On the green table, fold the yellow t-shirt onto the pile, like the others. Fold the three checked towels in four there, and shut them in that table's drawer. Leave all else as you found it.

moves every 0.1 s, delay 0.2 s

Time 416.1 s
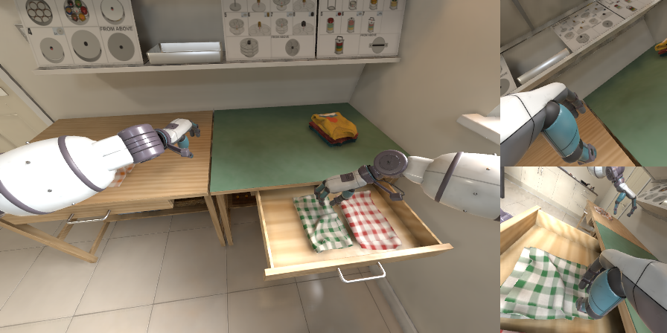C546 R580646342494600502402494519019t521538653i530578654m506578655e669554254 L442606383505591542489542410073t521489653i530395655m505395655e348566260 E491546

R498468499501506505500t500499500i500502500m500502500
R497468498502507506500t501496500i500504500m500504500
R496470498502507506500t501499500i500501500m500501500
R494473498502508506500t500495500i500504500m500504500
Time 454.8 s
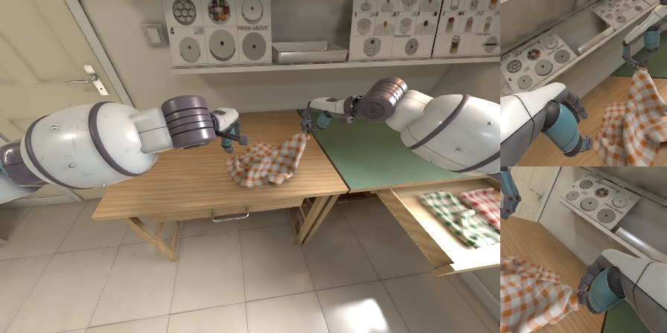C546 R558592390485595526453470583000t522552651i530571654m506571653e659565273 L485587361505595531485531406038t521471653i530413654m505412654e367560287 E491546

R506504501 Lt500506500
R502501500
L500500500
hold
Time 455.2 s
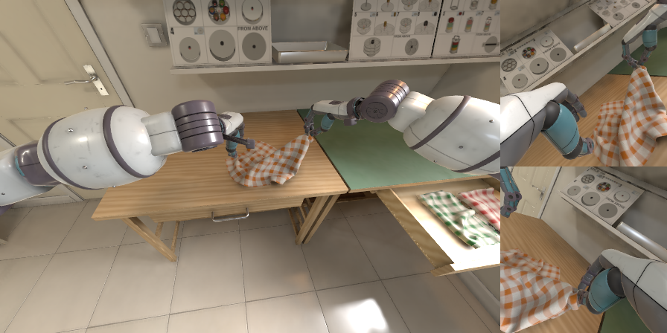C546 R562595390486596523451473583000t522552651i530571654m506571653e659564272 L488590361504596529484529406050t521477653i530407655m505406654e370562289 E491546

hold
hold
R502503505500499500500 L502501500499500500500
R503506509 L504502499499499500500
